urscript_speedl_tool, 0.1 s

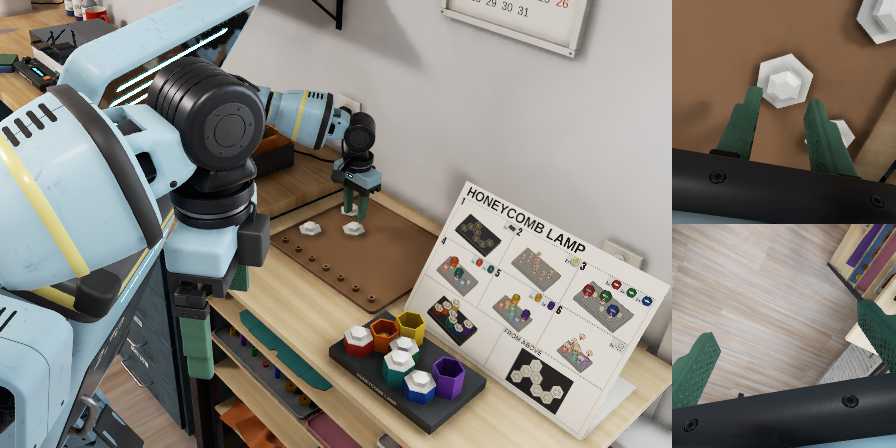R -90 428 476, 0 100 0, 15 0 99, 110. L 80 866 1356, 0 100 0, -68 0 73, 35. Base. Camera 927, 2 55 83, 100 -4 0

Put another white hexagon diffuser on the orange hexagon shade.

speedl(in_tool([0.000, 0.000, 0.000, 0.00, 0.00, 0.00]), a=5) # right
rq_move(0) # right
speedl(in_tool([0.002, -0.001, 0.046, 0.00, 0.00, 0.00]), a=5) # left
rq_move(174) # left
set_base([0.000, 0.000, 0.00])
